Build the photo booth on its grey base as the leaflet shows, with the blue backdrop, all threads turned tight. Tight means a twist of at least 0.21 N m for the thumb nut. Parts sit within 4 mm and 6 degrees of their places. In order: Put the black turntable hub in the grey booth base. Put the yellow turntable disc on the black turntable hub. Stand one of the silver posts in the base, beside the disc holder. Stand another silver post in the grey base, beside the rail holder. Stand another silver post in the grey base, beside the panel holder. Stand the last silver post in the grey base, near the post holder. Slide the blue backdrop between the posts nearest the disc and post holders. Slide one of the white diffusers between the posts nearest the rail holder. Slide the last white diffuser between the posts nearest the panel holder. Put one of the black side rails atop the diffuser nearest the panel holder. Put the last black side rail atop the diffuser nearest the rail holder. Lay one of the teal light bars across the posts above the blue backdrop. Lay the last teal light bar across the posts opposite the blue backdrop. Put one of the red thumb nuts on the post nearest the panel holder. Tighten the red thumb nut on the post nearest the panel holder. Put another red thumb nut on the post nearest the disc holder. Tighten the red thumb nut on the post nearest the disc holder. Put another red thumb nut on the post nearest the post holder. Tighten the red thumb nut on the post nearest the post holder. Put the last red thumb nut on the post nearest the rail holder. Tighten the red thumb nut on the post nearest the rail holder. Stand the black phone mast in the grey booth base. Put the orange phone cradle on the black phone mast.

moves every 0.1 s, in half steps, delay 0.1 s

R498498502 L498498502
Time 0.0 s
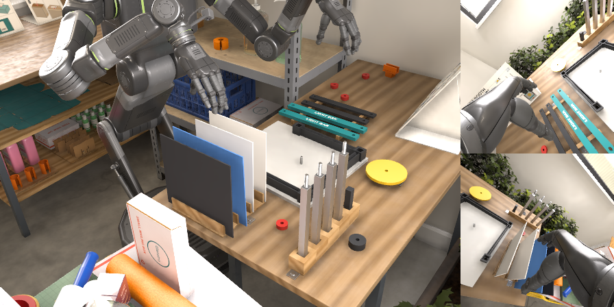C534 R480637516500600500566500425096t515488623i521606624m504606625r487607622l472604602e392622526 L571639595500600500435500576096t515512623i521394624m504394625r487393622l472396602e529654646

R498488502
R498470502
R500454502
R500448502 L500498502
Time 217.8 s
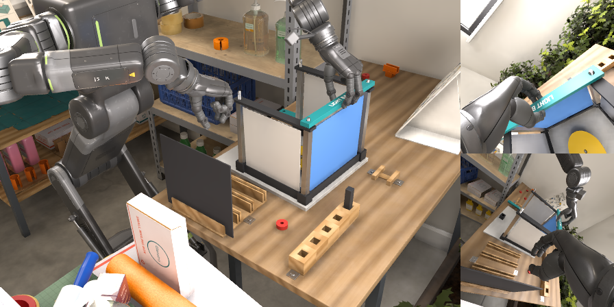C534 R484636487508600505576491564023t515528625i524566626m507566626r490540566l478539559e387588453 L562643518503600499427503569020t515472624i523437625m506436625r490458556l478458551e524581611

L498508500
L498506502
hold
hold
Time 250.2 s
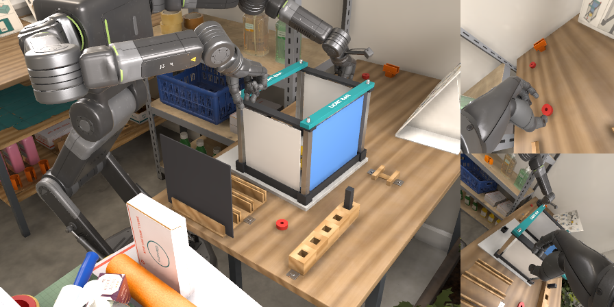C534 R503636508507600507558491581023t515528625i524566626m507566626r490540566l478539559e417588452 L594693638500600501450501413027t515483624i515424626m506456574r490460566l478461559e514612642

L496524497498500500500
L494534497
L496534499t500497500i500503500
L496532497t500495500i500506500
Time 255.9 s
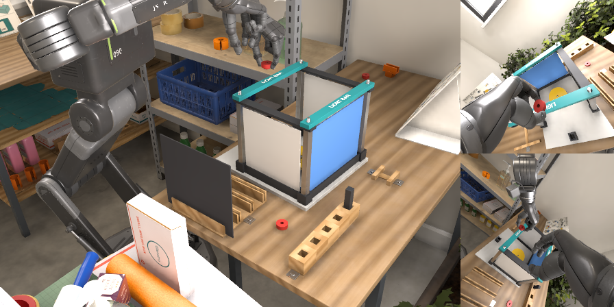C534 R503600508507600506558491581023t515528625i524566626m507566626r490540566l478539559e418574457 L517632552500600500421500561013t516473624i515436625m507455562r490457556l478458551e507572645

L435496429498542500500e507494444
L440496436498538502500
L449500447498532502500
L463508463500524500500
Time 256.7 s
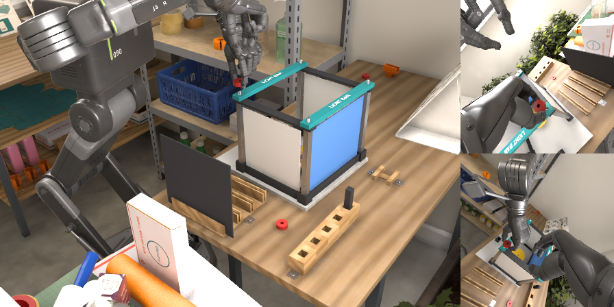C534 R503601508507600507558491581023t515528625i524566626m507566626r490540566l478539559e418574457 L500635532500600500450500587013t516473624i515436625m507455562r490457556l478458551e510572629

hold
hold
hold
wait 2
L499498504
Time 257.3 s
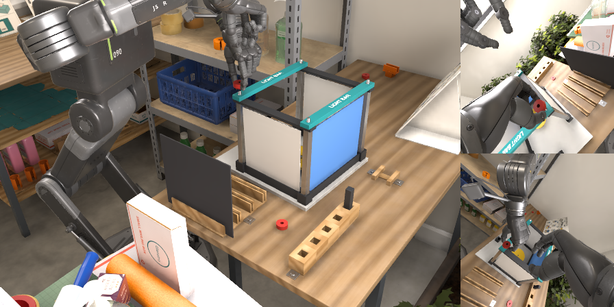C534 R503601508507600507558491581023t515528625i524566626m507566626r490540566l478539559e418574457 L500635532500600499450500587013t516473624i515436625m507455562r490457556l478458551e510572629

Lt500487497
L499500504
hold
hold
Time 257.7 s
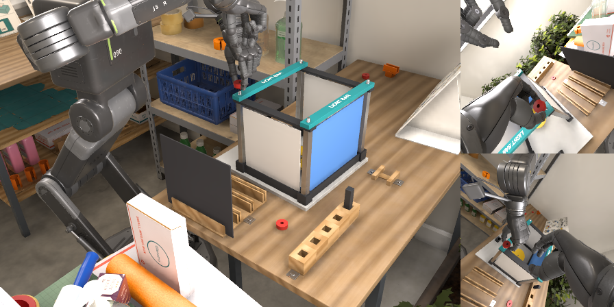C534 R503601508507600507558491581023t515528625i524566626m507566626r490540566l478539559e418574457 L500636532500600499450500587013t515474624i515436625m507455562r490457556l478458551e510573629

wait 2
L500500502502500500500
L500504502
L500508500502500500500
L498510502
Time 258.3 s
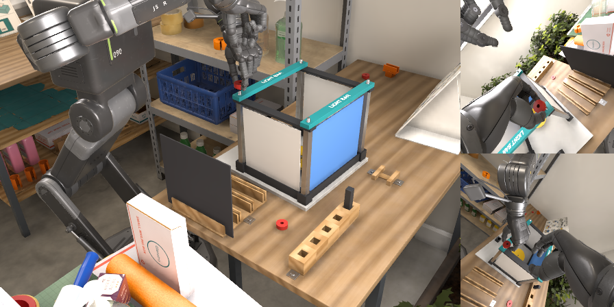C534 R503601508507600507558491581023t515528625i524566626m507566626r490540566l478539559e418574457 L500636532500600500450500587013t515474624i515436625m507455562r490457556l478458551e510573629

L498510502
L498510502
L498510502
L498508502
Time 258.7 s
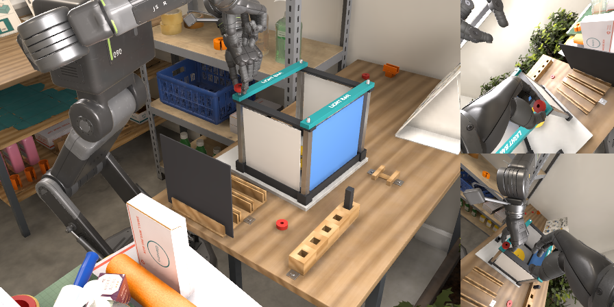C534 R503601508507600507558491581023t515528625i524566626m507566626r490540566l478539559e418574457 L500638532499600501450499587013t515474624i515436625m507455562r490457556l478458551e511574628

hold
hold
L500498502
hold
hold
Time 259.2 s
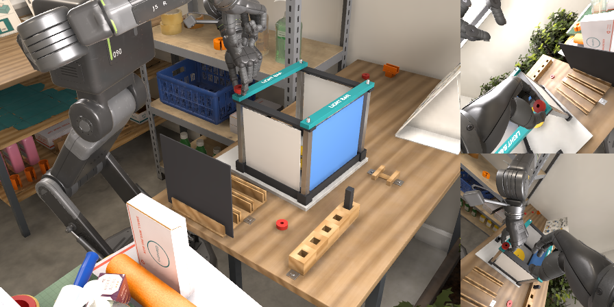C534 R502601508507600507558491581023t515528625i524566626m507566626r490540566l478539559e418574457 L500639532500600501450499587013t515474624i515436625m507455562r490457556l478458551e511574628

hold
L498502502500514500500t501488497i502511497
L498504502500530500500t501495499i501505499
L498504502500552500500t500499500i500501500
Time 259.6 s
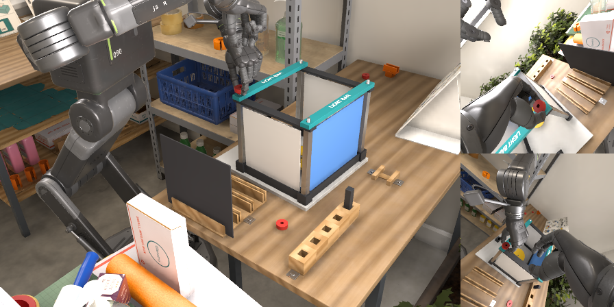C534 R503601508507600507558491581023t515528625i524566626m507566626r490540566l478539559e418574457 L500639532500600501452499588013t515474624i515436625m507455562r490457556l478458551e511575628

L498504502500568500500t499500500i500501500
L500502502500580500500t499499500i500501500
L500500502500582500500e515564506
L498498502498584500500e519592492
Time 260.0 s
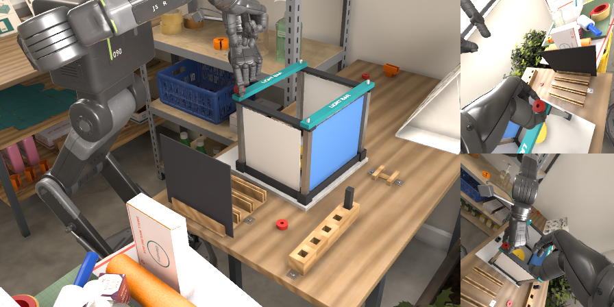C534 R503601508507600507558491581023t515528625i524566626m507566626r490540566l478539559e418574457 L500640532500600502492498600015t516475624i515435626m507455562r490457556l478458551e513580632

L498500502500590502500i500502499
L498498502500598502500t499497499
L498498502500604500500i501503499
L496498501498604500500t499498500i501502500m500501511r500503510l501503509
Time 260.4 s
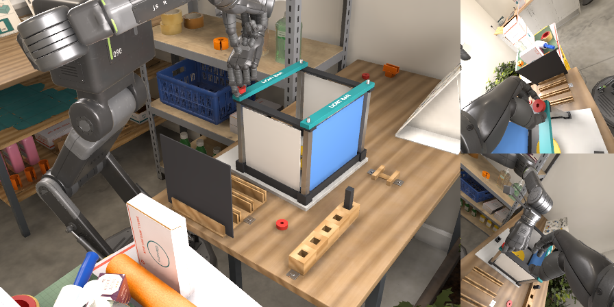C534 R503601508507600506558491581023t515528625i524566626m507566626r490540566l478539559e418574457 L500640532500600502550498586015t516475624i515434625m507455562r490457556l478458551e516595628

L496498501498604500500t500494499i501506499r500503509l501503508
L496498501500600500500m500499503r500500503l500500502e488510406
L498498502500590500500t500498499i500502499m500499494r500500496l500500497
L498498502500568500500t500501500i500499500m500500495r500498494l500499496
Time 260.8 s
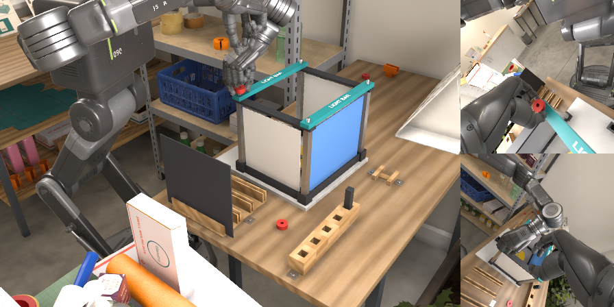C534 R503601508507600507558491581023t515528625i524566626m507566626r490540566l478539559e418574457 L500640532500600500594499534013t516474624i515434626m507456571r490460564l479461557e515601612

L499498504500516498500t500502500i500498500m500500497
L501498504502464498500t499503500i500498500m500500498r500498497l500499498e508494533
L503498506502420498500t499503500i500497500
L501498506500396500500t499502500i500497500m500501501r500501501l500499500
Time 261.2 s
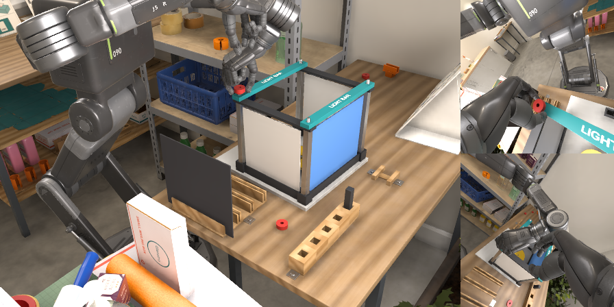C534 R502601508507600507558490581023t515528625i524566626m507566626r490540566l478539559e418574457 L500640532501600501599499517017t516476624i515432625m507456565r490458558l478460553e514601608

L499496504498384498500t499500500i500497500m500501505r500502504l501501503e509480602
L498498502498384500500m499500506r500501504l501501504
L498496500498392500500m499500506l500500503e496450574
L498496500498400500500m500500504r500500502l500500503e491438553
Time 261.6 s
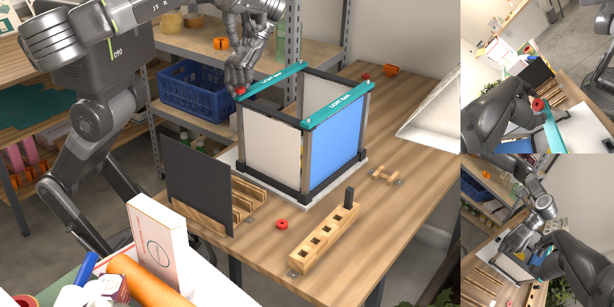C534 R503600509507600507558491581023t515528625i524566626m507566626r490540566l478539559e418574457 L500640533501600502562498578020t515478624i515429625m507457569r491459561l479460555e516597626

L498496500498408500500
L496500501498412500500m500500502r499500502
L496496499498412500500r499500502l500500501
L496498501500410500500r500500502e501494480
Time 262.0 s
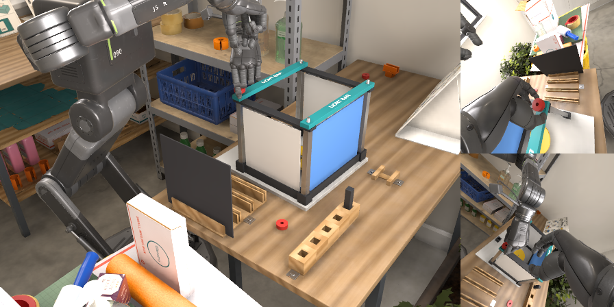C534 R503601508507600507558491581023t515528625i524566626m507566626r490540566l478539559e418574457 L500640533500600502502498600020t515477624i515428625m506457573r490459563l479460558e514586633

L498498500500404500500r500500502e508524459
L500498500500394500500l501501501
L500498500500388500500r500501501
L498496500500392498500t500496500i500505500
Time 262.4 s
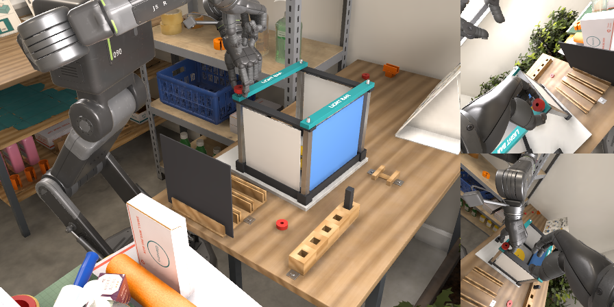C534 R503601508507600507558491581023t515528625i524566626m507566626r490540566l478539559e418574457 L500640533499600501441498581020t515477624i515428625m506457574r490459565l479460559e514586627

L498498500500404498500
L498498502t500496500i500505500
L497500504502506500500i500504499
L499500504502560500500t501493499i501508498m500499498r500499498l500499498e509506554
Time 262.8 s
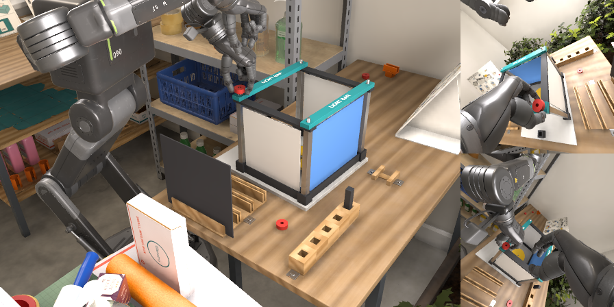C534 R502601508507600507558491581023t515528625i524566626m507566626r490540566l478539559e418574457 L500640532499600500406499533014t515474624i515432626m506457574r490460566l479461560e512583612

L501500506500594500500t501488497i502512497m500500497r500500497l500500497
L499498506500606500500t500488497m500500497r500500497
L499498504500608500500t499488497i501512497m500500497r500500497l501500497e506528579
L498496502498604500500m500500497r500500497e500516561
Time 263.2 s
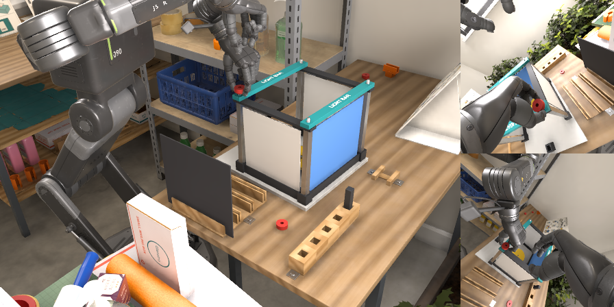C534 R503601508507600507558491581023t515528625i524566626m507566626r490540566l478539559e418574457 L500640533499600501435499576011t516472624i516434625m506457571r490460563l479461557e514586625

L500496500498596502500m500500497r500500497l501499498
L500496500498592502500t500490497i502510497m500500497r500500497l500500498
L500496500498592502500t499491498i501509498m500500497l500500498
L498496502498594500500t499493498i501508498m500500497r500499497l500500498e509572481
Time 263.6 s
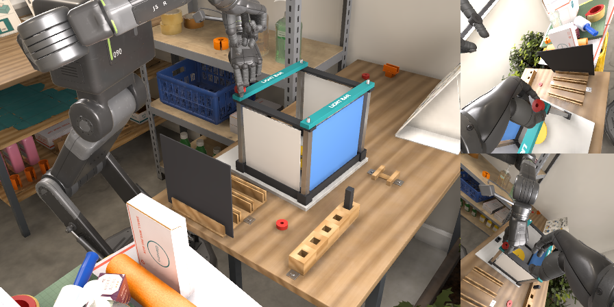C534 R503601508507600507558491581023t515528625i524566626m507566626r490540566l478539559e418574457 L500640533500600502496498600012t516472624i515435625m506457567r490460560l479460554e515590633

L498498502500596500500m500500497l500499498
L498498502500602502500i502507498m500499498
L498496500500612500500r499498499l500499499
L498498500500616500500i501508498l500499499
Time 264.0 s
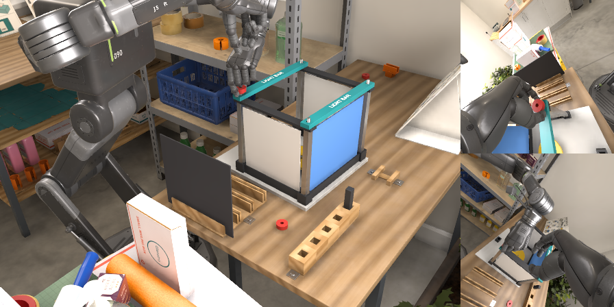C534 R503601508507600507558491581023t515528625i524566626m507566626r490540566l478539559e418574457 L500640533501600502558498582012t516473624i515434625m506456563r490459557l479460552e516602626

L498498500500616500500t499494499i500506499r500499500l500499500e486506395
L498496502500602500500t500498500i500502500r500501500l500500501
L498496502500574500500t500501500i500499500
L498498502500516500500t500502500i501499500r500501500
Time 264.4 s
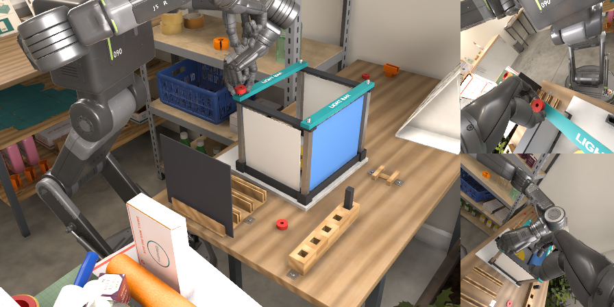C534 R503600508507600507558491581023t515528625i524566626m507566626r490540566l478539559e418573457 L500640532500600500598500520013t516473624i515433625m506456563r490458557l478459552e514605608

L499498504502462498500t499502500i500498500e508498531
L499498506502418498500t499502500i500498500
L499498506500394498500t500502500i500498500m500501501r500500501l501501500e515492597
L499498504498384500500t500502500i500498500m500501505r500500502l501502503
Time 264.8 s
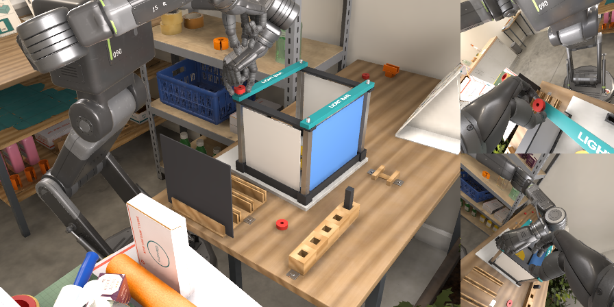C534 R502601508507600507558491581023t515528625i524566626m507566626r490540566l478539559e418574457 L500640532501600501594499533017t516475624i515431625m506456563r490459557l478459552e515605611

L500498502498384500500m500500506r500501506l500501502
L498498500498392500500m500500506l500500502
L496496499498398500500m500500505r500500504l500500502e497460556
L496498501498402500500t499501500m500501503r500500502
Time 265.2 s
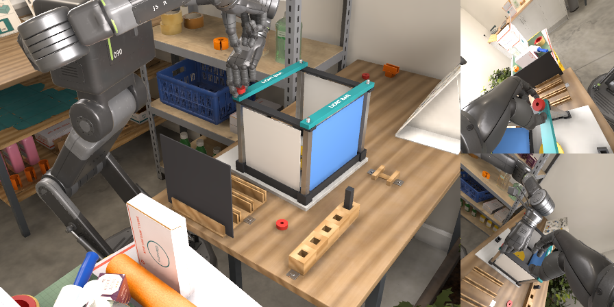C534 R503600508507600507558491581023t515528625i524566626m507566626r490540566l478539559e418574457 L500640533501600502545498589019t516477624i515429626m506456569r490460562l478460554e516601629

L498498502500406500500m500500502r500500502l500500502
L498498502500404500500m500500502r500500502e499500490
L498498500500398500500r500500502l501500502e504518466
L498498500498390500500
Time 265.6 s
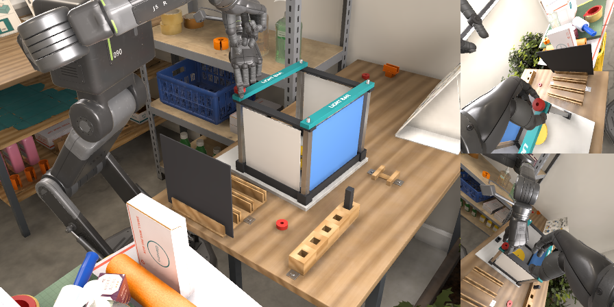C534 R502600508507600507558491581023t515528625i524566626m507566626r490540566l478539559e418574457 L500640533500600502482498598019t515478624i515429626m507457573r490460565l478460557e515595632

L498498500500386500500l500500502
L498496500500386500500t500497500i500504500l500500502e492466408
L498498500500398498500t500495500i500505500
L498498502502420498500
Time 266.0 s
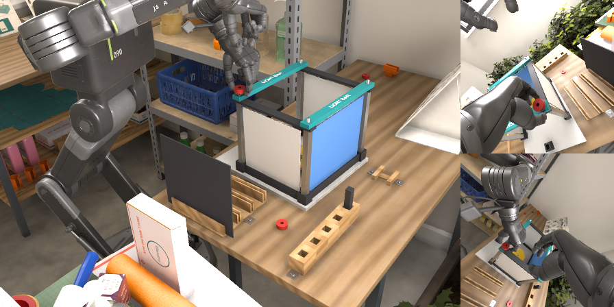C534 R503601508507600507558491581023t515528625i524566626m507566626r490540566l478539559e418574457 L500640533498600500420499560019t515477624i515430626m507457574r490460566l478461559e515594619

L498500502502454498500t500496499i500504499l500500499
L499498504502480500500t501492498i501509498m500499498r500500498l500500498
Lt502488497i502513496m500500497r500500497l501500497
Lt502488497m500500497r500500497
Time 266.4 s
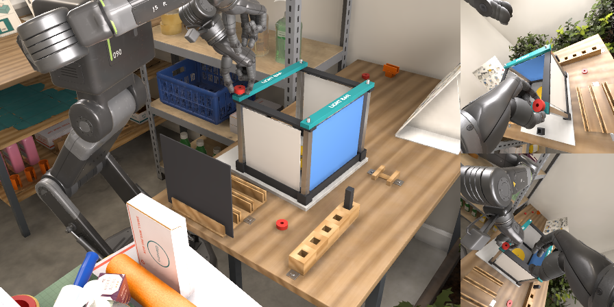C534 R502601508507600507558491581023t515528625i524566626m507566626r490540566l478539559e418574457 L500640532500600500403500526013t514473624i515434625m507457573r490460565l478461559e513592609

Lt502487497m500500497r500500497l501499497
L498498502500508500500i501511497m500500497r500500497
L498498502500522500500m500500497r500500497l500500498
L498500502500548500500m500500497r500500497l500500498e508502545
